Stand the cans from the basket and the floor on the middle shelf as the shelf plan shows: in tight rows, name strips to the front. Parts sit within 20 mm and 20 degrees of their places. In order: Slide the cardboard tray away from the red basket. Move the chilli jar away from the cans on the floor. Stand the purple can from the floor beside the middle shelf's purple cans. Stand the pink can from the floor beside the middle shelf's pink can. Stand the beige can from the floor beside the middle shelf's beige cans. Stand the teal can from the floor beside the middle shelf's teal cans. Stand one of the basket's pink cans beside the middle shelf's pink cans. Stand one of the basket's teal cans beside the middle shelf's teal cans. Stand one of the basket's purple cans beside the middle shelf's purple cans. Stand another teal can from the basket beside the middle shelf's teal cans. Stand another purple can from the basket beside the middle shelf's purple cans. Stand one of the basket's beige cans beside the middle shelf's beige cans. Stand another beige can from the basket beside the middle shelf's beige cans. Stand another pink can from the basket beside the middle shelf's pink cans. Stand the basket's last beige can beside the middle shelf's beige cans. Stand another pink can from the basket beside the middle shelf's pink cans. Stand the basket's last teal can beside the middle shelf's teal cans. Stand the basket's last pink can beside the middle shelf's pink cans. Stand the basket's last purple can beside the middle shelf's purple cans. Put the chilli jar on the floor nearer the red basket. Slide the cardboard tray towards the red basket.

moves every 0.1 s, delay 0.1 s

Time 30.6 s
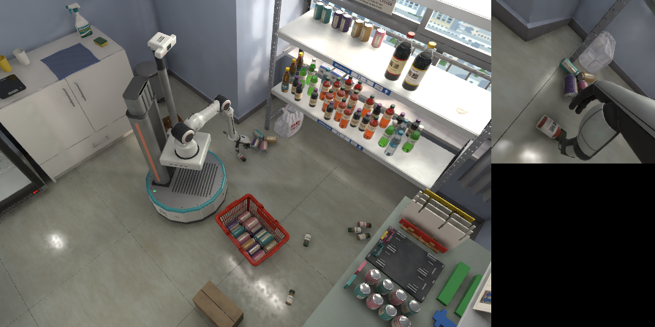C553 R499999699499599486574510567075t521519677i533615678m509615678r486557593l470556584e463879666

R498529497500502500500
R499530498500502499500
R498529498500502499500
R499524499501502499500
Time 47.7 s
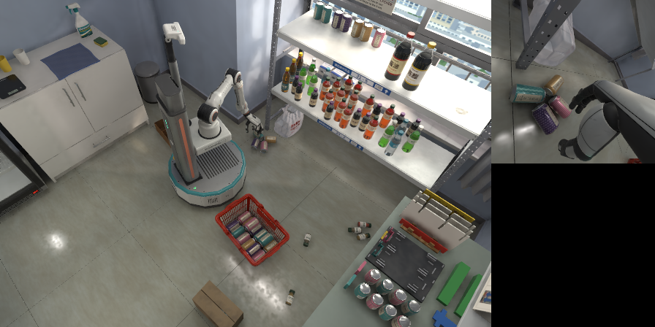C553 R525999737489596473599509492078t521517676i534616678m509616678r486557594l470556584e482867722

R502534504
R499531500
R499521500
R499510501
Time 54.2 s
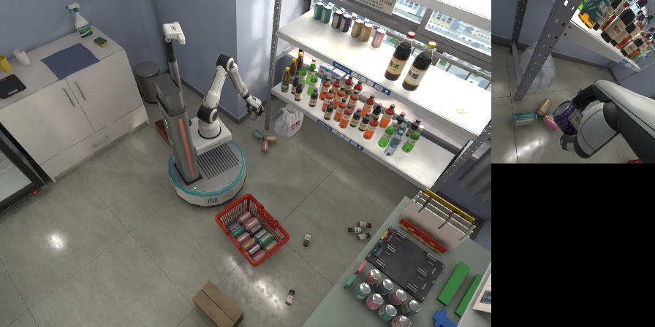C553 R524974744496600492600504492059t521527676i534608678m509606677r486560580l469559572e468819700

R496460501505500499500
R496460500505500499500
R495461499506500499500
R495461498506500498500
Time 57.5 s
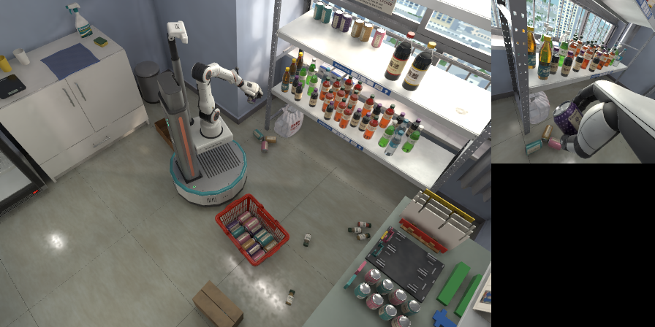C553 R525917728510596528598496481059t521527676i534608678m509606677r486560580l469559572e441795643

B524502436
B525501430
B526501426
B527501424
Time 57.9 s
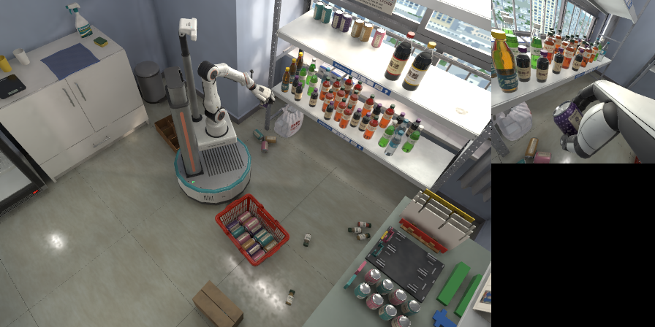C553 R551917711515596525592496461059t521527676i534608678m509606677r486560580l469559572e451795646

B526501427
Rt505542488m499480495r500501499 B525501430
B523502436
B521502443
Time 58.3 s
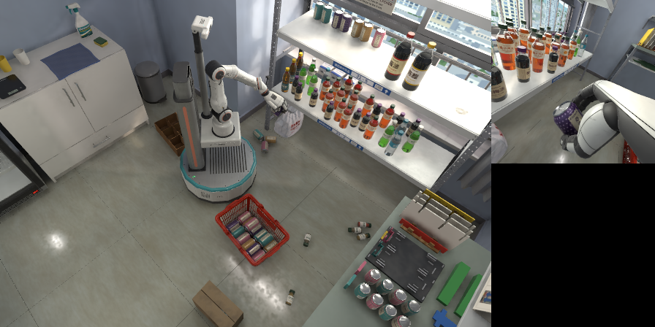C553 R573917689520596521581496442059t521527676i534608678m509606678r486561579l469559572e461795646

B517501454
B513501464
R499498499 B508501476
B504500489
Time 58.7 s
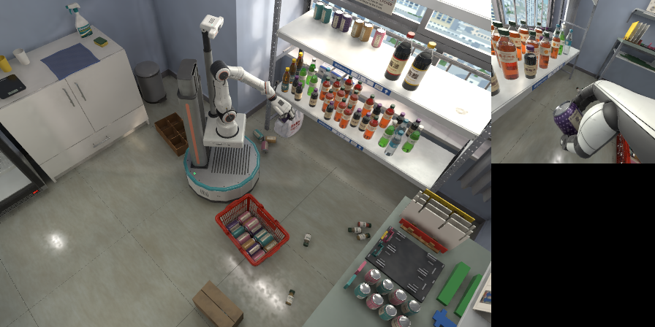C553 R583917675522596519574496433059t521527676i534608678m509606678r486561579l469559572e467795646

hold
hold
hold
hold
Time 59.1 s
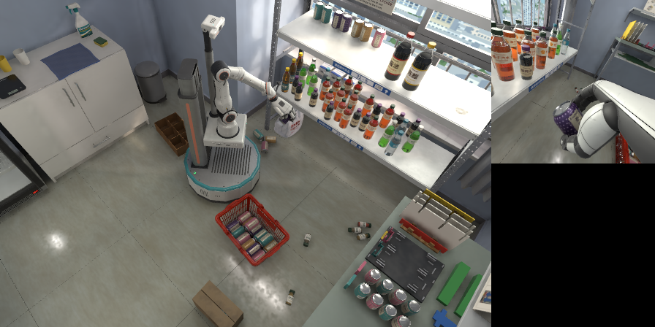C553 R583917674522596519574496433059t521527676i534608678m509606678r486561579l469559572e467795646

R503495499501501499500
R506491498502502499500
R509490492504504499500
R509491485504506500500
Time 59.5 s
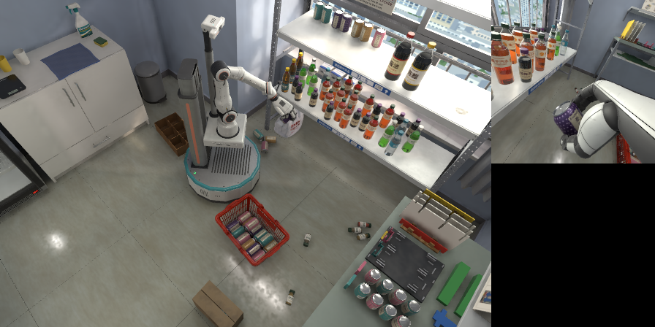C553 R586914673524595521572497430059t521527676i534608678m509606678r486561579l469559572e467795646

R509491480504507500500
R508490478505508499500
R508489478505508499500
R508488478504508499500
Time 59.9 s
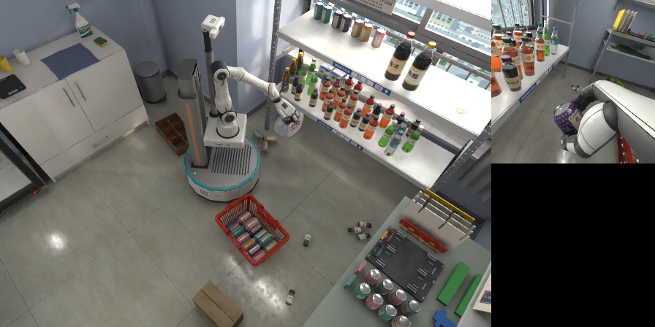C553 R590910664527593526564503423059t521527676i534608678m509606678r486561579l469559572e465796646

R509486480504507498500
R510483482505507497500
R511479485505506496500
R512475488505505495500
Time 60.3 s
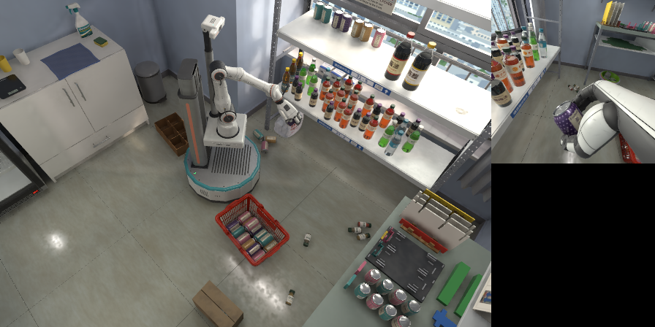C553 R595903657534589530556507417059t521527676i534608678m509606678r486561579l469559572e462796646

R513471492505504494500
R515468494505503494500
R516464498505502493500
R516460503505501492500
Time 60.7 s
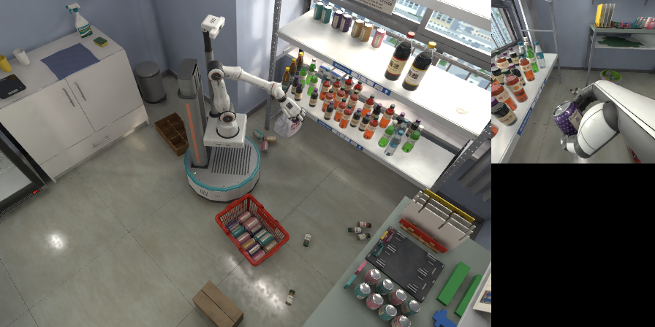C553 R602890655543583536553509416059t521527676i534608678m509606678r486561579l469559572e458796647

R516456508505500491500
R515455510504499491500
R514453514504497490500
R513453517504496490500
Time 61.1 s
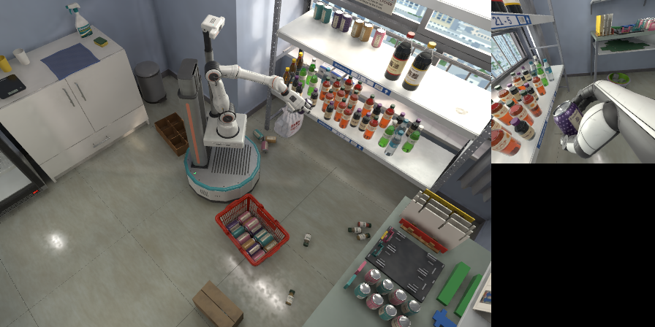C553 R609870660553574542555507417059t521527676i534608678m509606678r486561579l469559572e455797646

R511452519505496491500
R509453520504496491500
R507454521504496491500
R505453524504495491500
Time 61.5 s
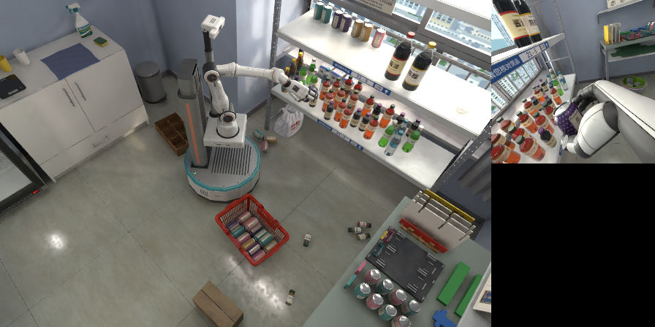C553 R614849669560564549561504421059t521527676i534608678m509606678r486561579l469559572e452798645

R503453525504494491500
R501454526504494491500
R499456526504494492500
R498456527503494492500
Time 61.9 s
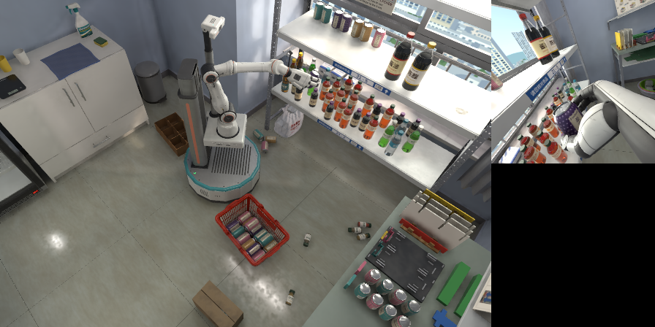C553 R615828681562553557568500427059t521527676i534608678m509606678r486561579l469559572e450798643

R496456527503494492500
R494456529504494492500
R493457529504494493500
R491457529504493493500
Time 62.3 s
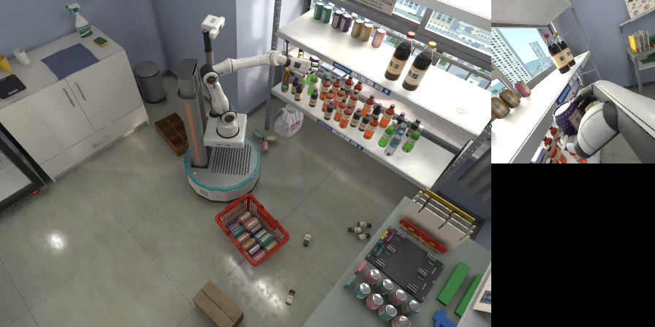C553 R613809694563544565573495432059t521527676i534608678m509606678r486561579l469559572e450798641

R489458530504493493500t506541488
R488459531504493493500
R488460531504493493500
R488462531504492493500
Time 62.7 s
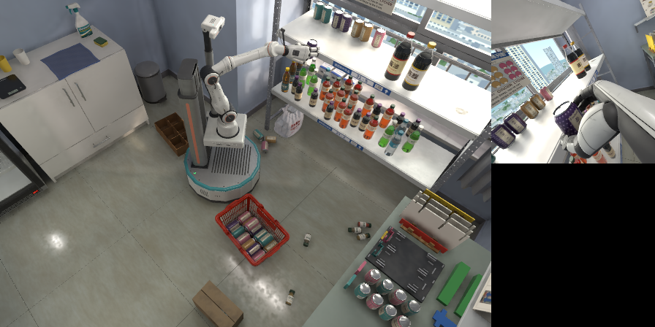C553 R608791709560534573579490440059t521527676i534608678m509606678r486561579l469559572e451798639

R488464532504492494500
R492470532503494495500
R506482531502496497500
R522495530
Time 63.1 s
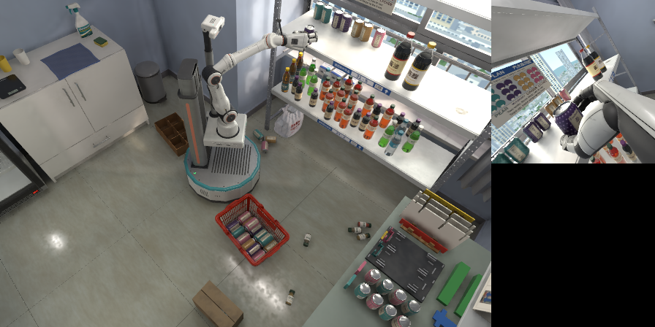C553 R606778723555527579583487446059t521526676i534608678m509605678r486561579l469559572e457797639

R530502530
R530502530
R530503529
R529504529
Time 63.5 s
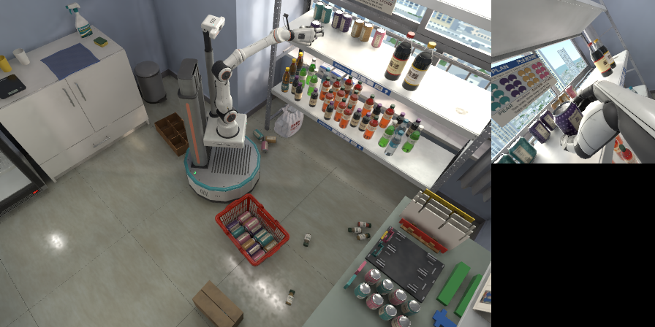C553 R620780737554528579584487447059t521526676i534608678m509605678r486561579l469559572e472795648

R529505529
R529507528
R529508527
R527508525
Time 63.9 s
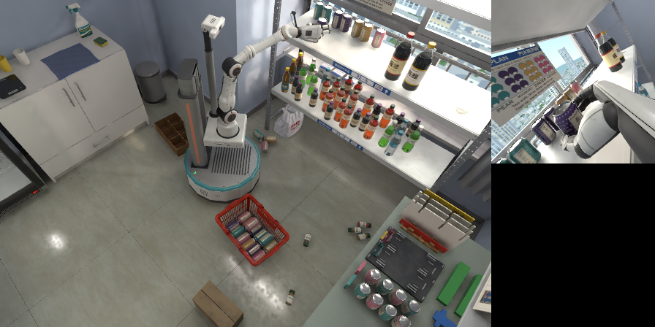C553 R633783751554528579584487447059t521526676i534608678m509605678r486561579l469559572e487797658

R521506520
R514503513
R507499505
hold
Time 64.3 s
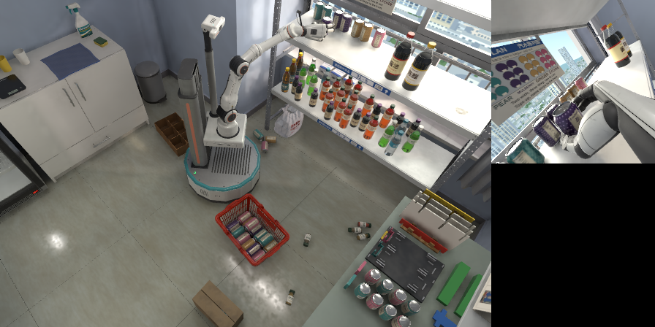C553 R640786758555527579584487447059t521526676i534608678m509605678r486561579l469559572e495800665

hold
hold
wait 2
R498498498
R498498497
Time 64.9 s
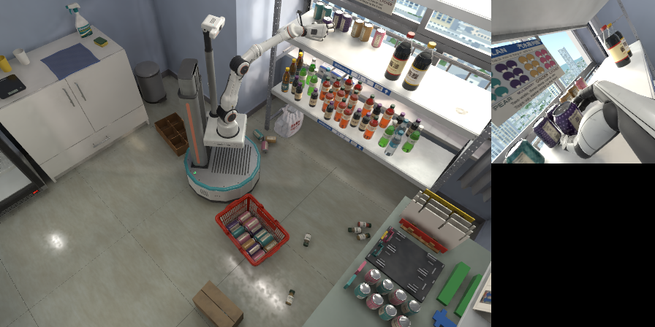C553 R640786758555527579584487447059t521526676i534608678m509605678r486561579l469559572e495800664

R498497497
hold
hold
hold
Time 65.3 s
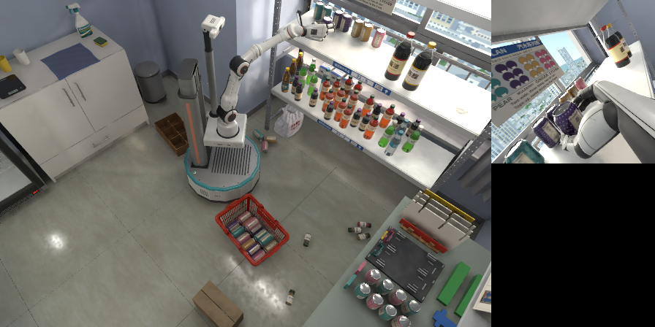C553 R640785757555527579584487447059t521526676i534608678m509605678r486561579l469559572e495799664

R504500506
R509501514500499500500
R514504521500498499500
R516503523500498499500
R517504525500498499500
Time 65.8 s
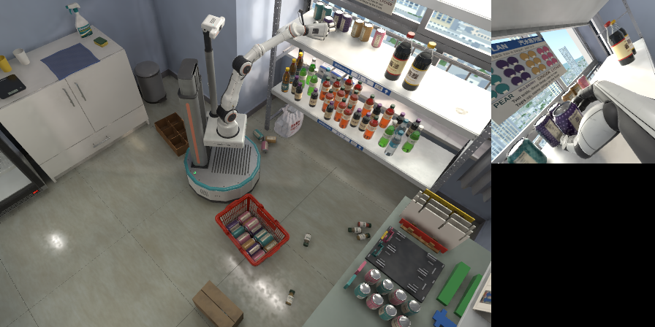C553 R645787765553527580585486448059t521526676i534608678m509605678r486561579l469559572e503803670

R516503524
R514502520501499499500
R512500517501499499500
R509501513500499499500
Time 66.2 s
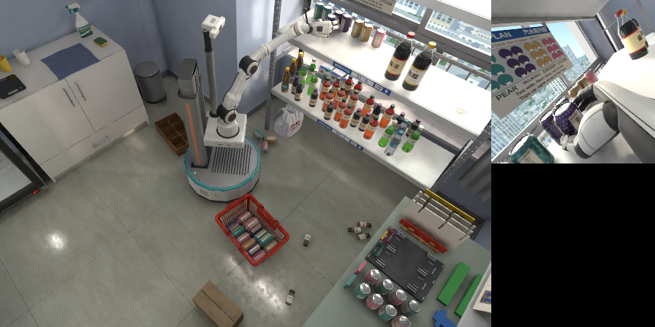C553 R652789775551527581586486450059t521526676i534608678m509605678r486561579l469559572e512810678

R506503510
R504503506
R502504504
R501504502
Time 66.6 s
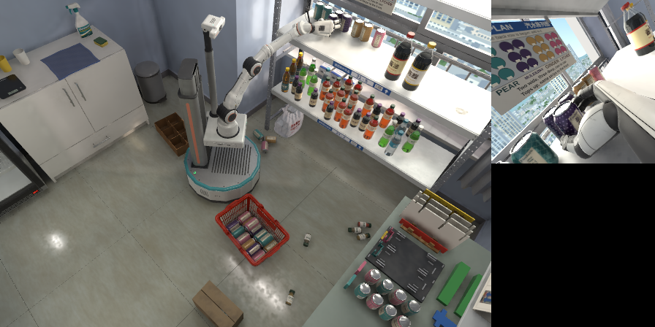C553 R655792780551527582586486451059t521526676i534608678m509605678r486561579l469559572e516814681

R500504501
hold
hold
Rt505532493i498483497m499485496
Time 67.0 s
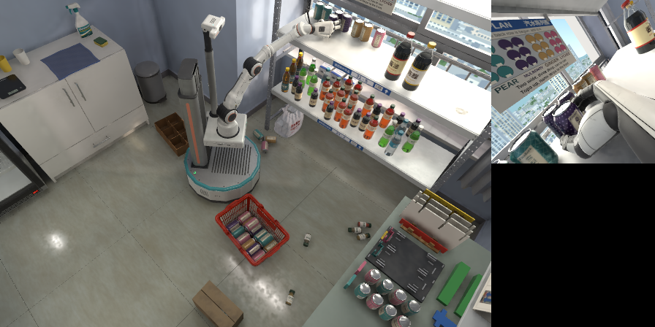C553 R656793780551527582586485451059t521527676i534608678m509605678r486561579l469559572e516814682

Rt501511499i499494500m500495499
R499500499t500499500i500501500m500501500
Rt500499500i500501500
Rt500499500i500502500m500502500
R498498497t500499500i500503500m500502500
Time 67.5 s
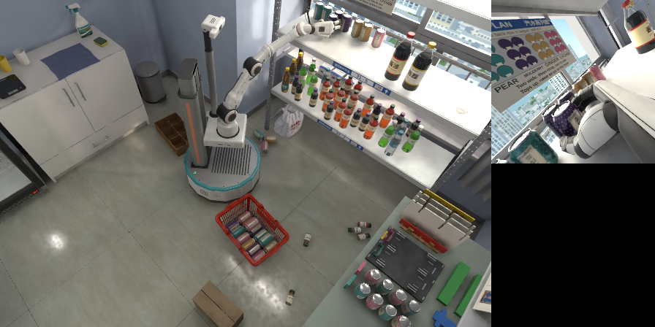C553 R656794781551527582586485451063t521523677i534609678m509607678r486561579l469559572e516814682

R495497492t500495500i500506500m500505500r500499502l500499502
R491497486t500493500i500506500m500506500r500496504
R487497481501499500500i500503500m500505500r500497509l501497507
R484497476t500498500i499500500r500499506l501498505
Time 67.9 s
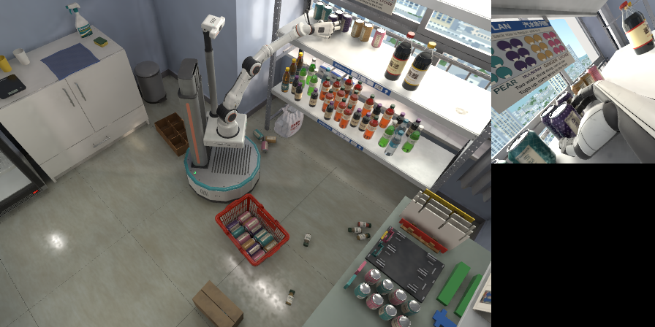C553 R654793777551527582586485451075t521518677i534615678m509613678r486558582l469558574e511809677

R480493468t500501500r500500504l501497505
R476488461i500499500r500500503l501498504
R473485457t500502500
R472484456r500500503
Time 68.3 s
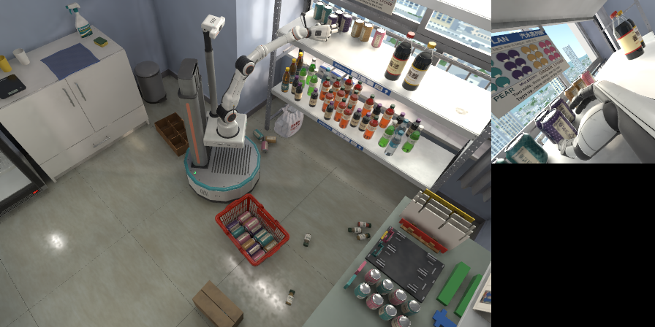C553 R645790762551525582586486451075t521518677i534615678m509614678r486557589l470554581e498800665

R470483456r500500503l500501502
R468482458r500500503
R466483461l500501502
R464484464t500497500i500503500m500503500
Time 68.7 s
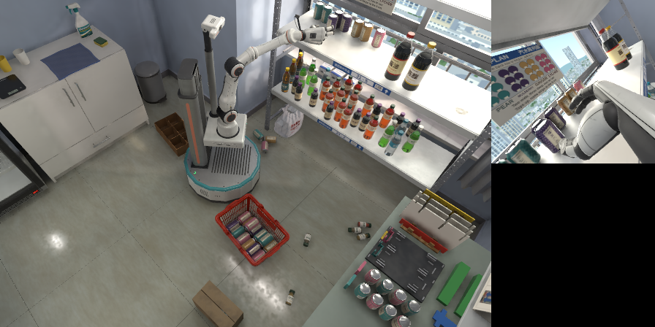C553 R632783744551525582586486451074t521519677i534614678m509614678r486557593l470555584e481796653

R463492477498498501500t500495500i500505500m500505500r500500501
R463501491497497502500
R460505508497495502500
R454506519498493501500
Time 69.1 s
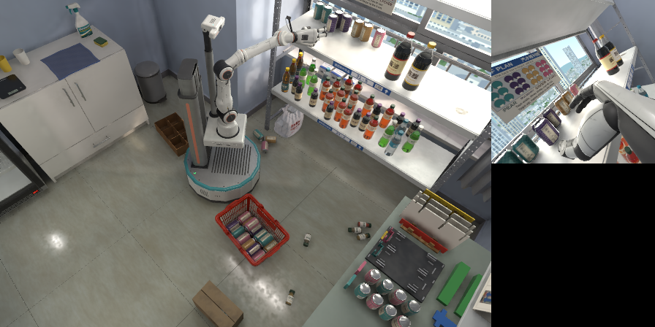C553 R616781736549528583587486454083t521514677i534619678m509619678r486557594l470555584e467795645

R451506522498492501500
R451505520498491501500
R450505519498490500500
R448507517498490500500
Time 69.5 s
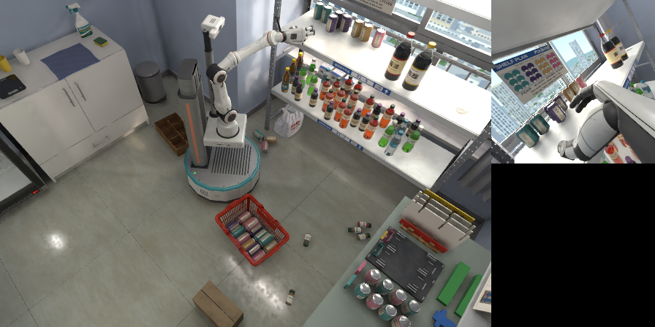C553 R594784745539529587592485464084t521514677i534619678m509619678r486557594l470555584e458797637

R448508515498491500500
R448510513498490500500
R449514511498490501500
R450516510498490501500
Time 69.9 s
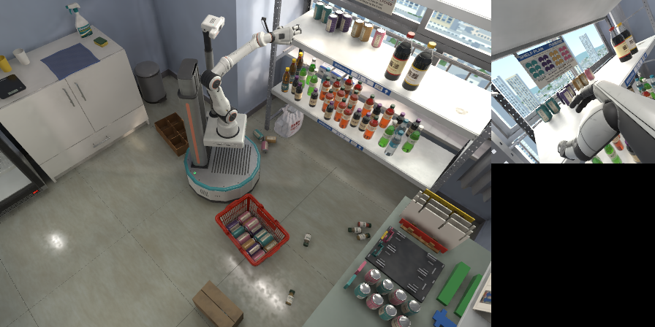C553 R572788750529531591596484476084t521514677i534619678m509619678r486557594l470555584e451801626

R453520508497490501500
R456524506496491501500
R462527505496492502500
R468529504496493502500
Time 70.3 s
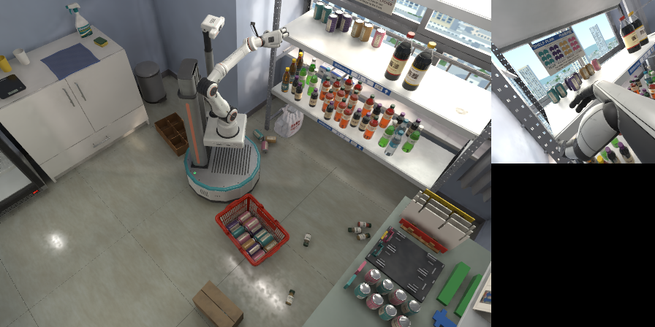C553 R552798753518535592598484487084t521514677i534619678m509619678r486557594l470555584e448806614

R475533503494494502500
R480536502493495503500
R487537502493497503500
R494539501493498503500
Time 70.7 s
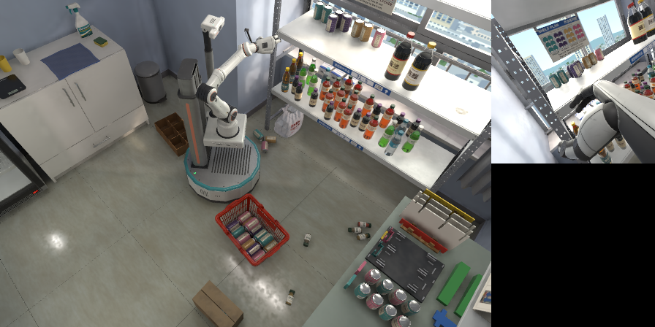C553 R542813754510542590599486495084t521514677i534619678m509619678r486557594l470555584e448808609

R500541500492499503500
R505541499492501504500
R509542497492502504500
R513543495491503504500
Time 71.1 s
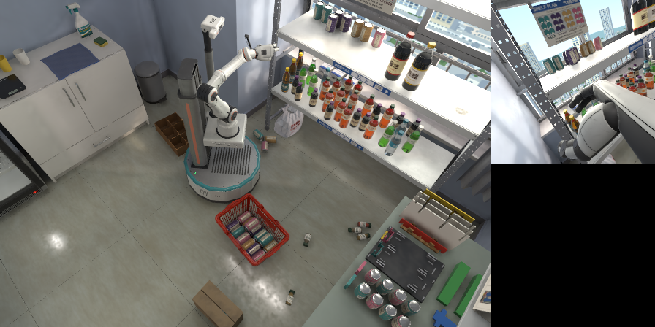C553 R543831753508552585599491496084t521514677i534619678m509619678r486557594l470555584e449807612

R516543493491504504500
R518544492491505504500
R520544490491505504500
R521543488490506505500
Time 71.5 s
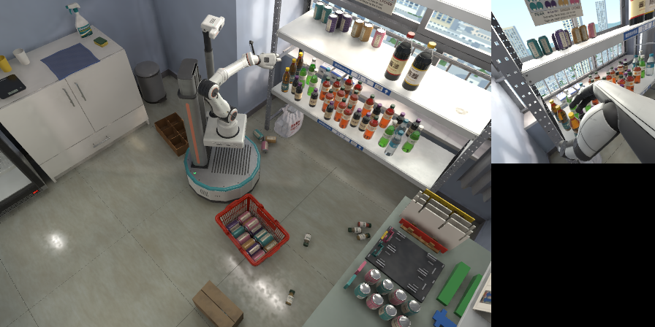C553 R550851750509563577600496491084t521514677i534619678m509619678r486557594l470555584e451803619

R521544485490506505500
R520543483491506505500
R518543481491506505500
R516543480491506505500
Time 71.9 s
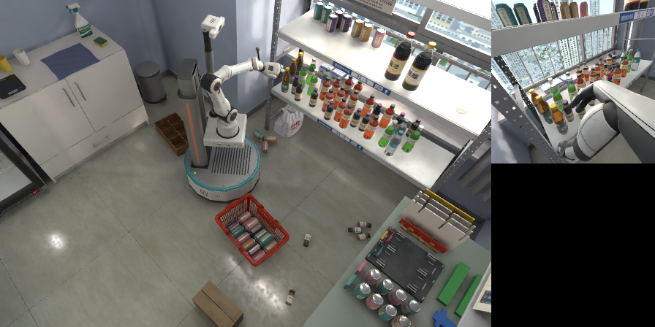C553 R559872743509574566598503483084t521514677i534619678m509619678r486557594l470555584e455799628

R513540480492506505500
R509536481492505504500
R503528485493503503500
R499517490496502502500
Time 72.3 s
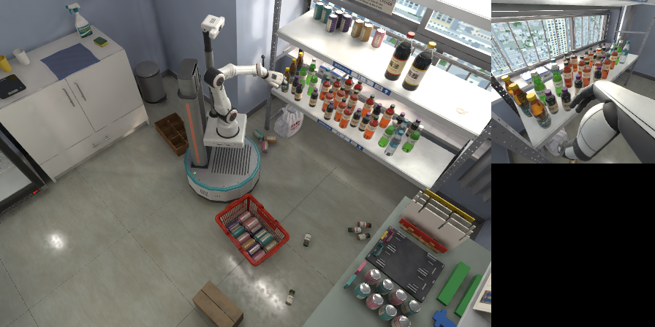C553 R564890735508582556597508475084t521514677i534619678m509619678r486557594l470555584e459797635

R499508494
R500501498499500500500
hold
hold
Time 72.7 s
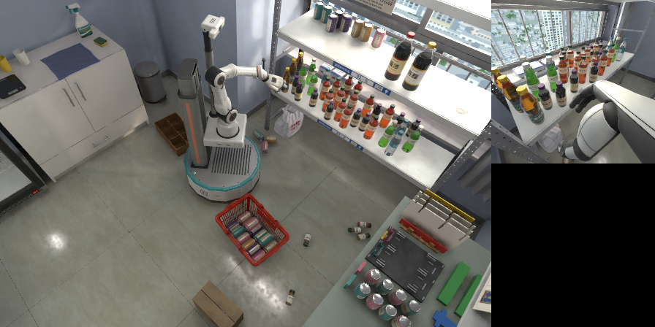C553 R564893733507584554596508474084t521514677i534619678m509619678r486557594l470555584e460797635

hold
hold
R500500500
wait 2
R501499500
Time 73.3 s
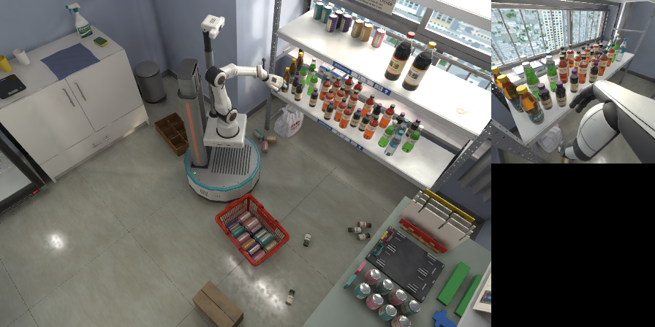C553 R564893733507584554596508474084t521514677i534619678m509619678r486557594l470555584e460797635

hold
hold
B496498501
B486491503
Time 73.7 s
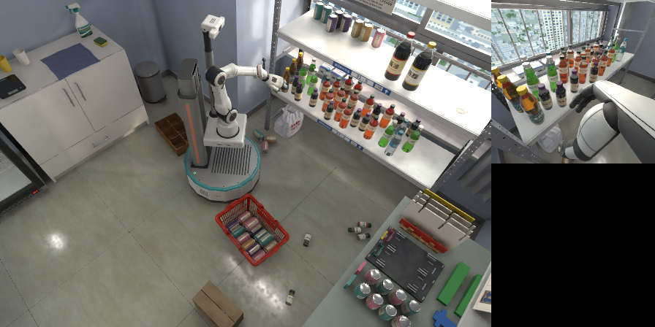C553 R563893733507584554596508474084t521514677i534619678m509619678r486557594l470555584e460797635

B472483507
B462477510
B458475511
R499499499 B462476511
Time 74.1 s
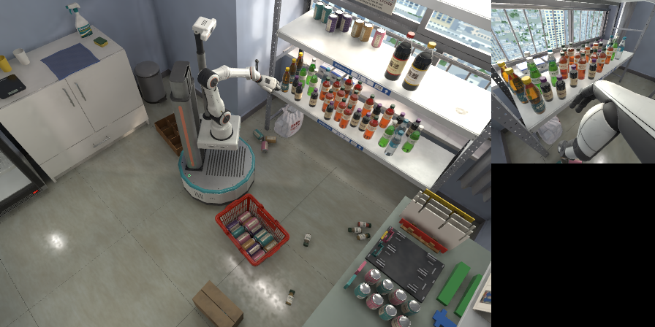C553 R545893728506584554597508477084t521514677i534619678m509619678r486557594l470555584e444797628

B471482509
B484490504
hold
hold
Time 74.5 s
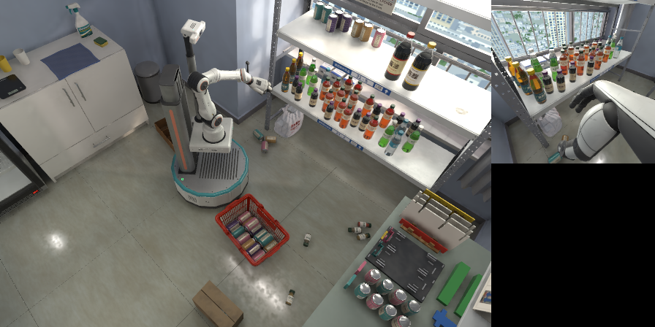C553 R535893725506584554597508478084t521514677i534619678m509619678r486557594l470555584e436797623

hold
hold
R500500500
R503504502498500500500
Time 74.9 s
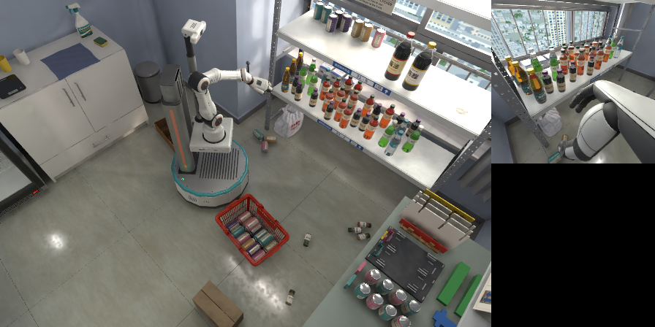C553 R535893725505584554597508478084t521514677i534619678m509619678r486557594l470555584e436797623

R507510505497500501500
R511517509495499502500
R513523510493499502500
R513527510492499501500
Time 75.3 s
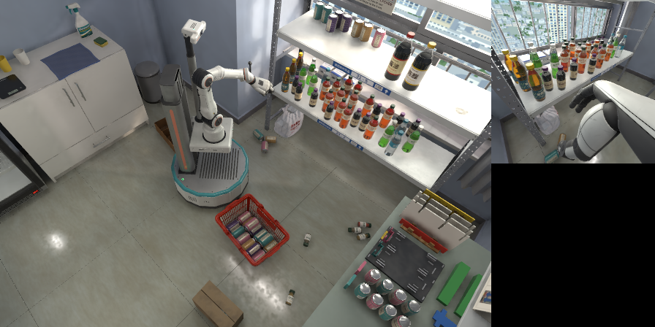C553 R540901728502588547597509479084t521514677i534619678m509619678r486557594l470555584e444795632

R513529510492499501500
R512530510492499501500
R511532508492500501500
R510534507491499501500
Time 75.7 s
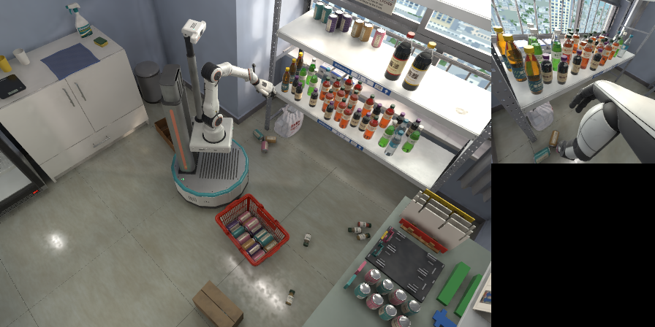C553 R545915732499593536597509479084t521514677i534619678m509619678r486557594l470555584e457796646

R510536506491499501500
R509537505492499501500
R508538505492498501500
R507538504492498501500
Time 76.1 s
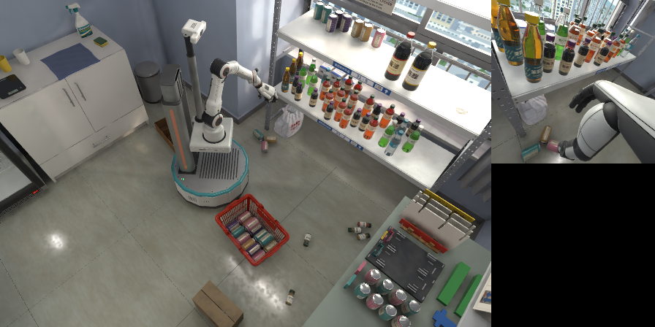C553 R549932734496597523598509481084t521514677i534619678m509619678r486557594l470555584e468801661

R506540503491498501500
R505541502492498500500
R505541501492498500500
R504542500492498500500
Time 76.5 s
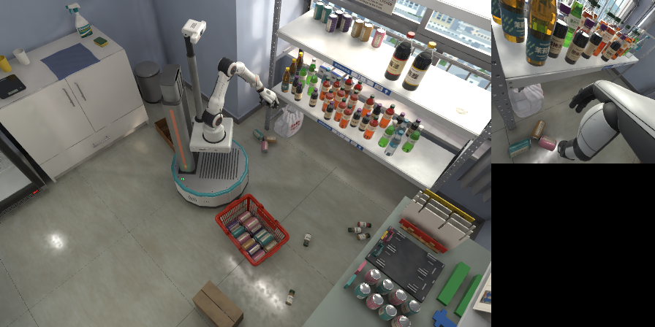C553 R552951735493599509598509483084t521514677i534619678m509619678r486557594l470555584e478810674

R503542499492498500500
R502543498493498500500
R502544498493498500500
R501544498493498500500
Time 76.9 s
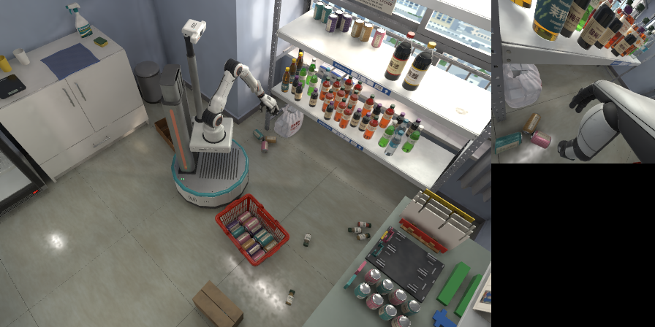C553 R553970734491600496599508485084t521514677i534619678m509619678r486557594l470555584e487822687

R501544497493498500500
R500544496494497500500
R499544496495497499500
R499545496495498499500
